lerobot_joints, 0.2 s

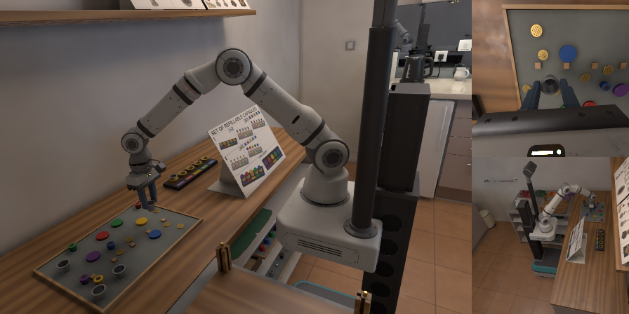R joints -31 39 89 1 53 27, 568 311 104, -1 0 -100, -7 100 1, 35. Torso joints 484. Base. Camera -135 900 625, 47 -79 -40, -87 -48 -8
{"j1.pos": -31.3, "j2.pos": 38.7, "j3.pos": 88.8, "j4.pos": 0.5, "j5.pos": 52.6, "j6.pos": 26.7, "grip.pos": 32, "t1.pos": 484.1, "forward.pos": 0.0, "left.pos": 0.0, "turn_left.pos": 0.0}

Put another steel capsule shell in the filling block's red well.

{"j1.pos": -25.9, "j2.pos": 38.0, "j3.pos": 90.2, "j4.pos": 0.2, "j5.pos": 52.0, "j6.pos": 21.5, "grip.pos": 26, "t1.pos": 484.1, "forward.pos": 0.0, "left.pos": 0.0, "turn_left.pos": 0.0}
